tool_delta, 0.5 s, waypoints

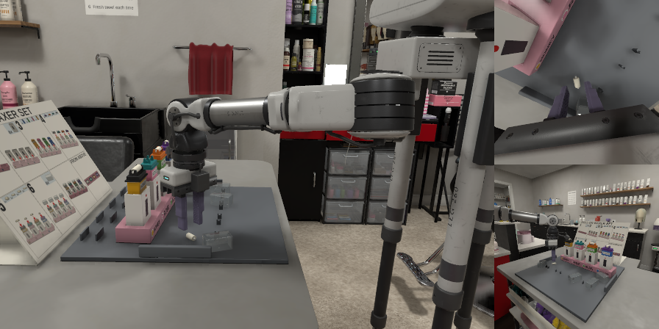R -112 326 737, 1 100 0, 68 0 74, 30. Base. Camera 379, 1 26 96, 100 -2 0

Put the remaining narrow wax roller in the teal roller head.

R500501523500501504500
